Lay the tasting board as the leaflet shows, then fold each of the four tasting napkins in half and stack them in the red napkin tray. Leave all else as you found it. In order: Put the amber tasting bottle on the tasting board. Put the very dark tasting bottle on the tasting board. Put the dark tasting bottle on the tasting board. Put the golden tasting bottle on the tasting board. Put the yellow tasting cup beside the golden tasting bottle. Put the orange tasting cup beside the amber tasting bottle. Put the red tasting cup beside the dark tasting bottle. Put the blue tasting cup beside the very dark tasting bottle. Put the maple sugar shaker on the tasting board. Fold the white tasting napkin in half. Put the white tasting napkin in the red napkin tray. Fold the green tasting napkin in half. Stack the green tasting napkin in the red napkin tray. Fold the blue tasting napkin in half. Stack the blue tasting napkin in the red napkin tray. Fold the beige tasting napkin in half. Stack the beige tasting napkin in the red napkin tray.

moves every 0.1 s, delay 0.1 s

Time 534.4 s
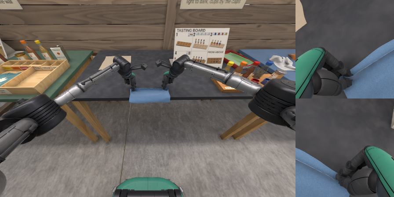C547 R526611378483596480500521598000t514544623i524547625m506549627r490543556l478541551e583551294 L475613375505598479500479402000t516457624i524450626m506453625r490457556l478458551e420564294 E500538

R500499500t501484501i501520502m501521501r500498506l501498507 Lt500515500i501481501m501476503r500501504l501501503
R500498500501500500500t501474502i500528501m501525500l500499505 L500498500501500500500t500526501i501474501m501471502r500502508l500502504
R499496500t500467501i499525499m499526498l500499503 L500497500t499531501i499473498m500476500r500501504l500501503
R500496500501500500500t500481500i498516499m499513498r500500502l500500502 L500496500502500500500t499518500i499484498m500483498
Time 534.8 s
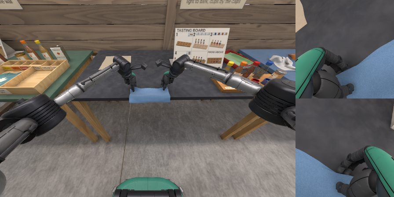C547 R526611378483597481500520598028t515526625i525569626m507571627r490541562l478540556e583551294 L475612375505598480500480402029t515474625i524431627m506431627r490459562l479460555e420564293 E500538

R500495501502500500500t500493500r500500502 L500495501i500494499m500489498r500500502l500500502
R500495501502500500500r500500502 L500495501502500500500m500497500
R500494501502500500500r500500502l501500501 L500493501502500500500l500500502
R500492500503500500500r500500502 L500493500502500500500r500500502l500500502
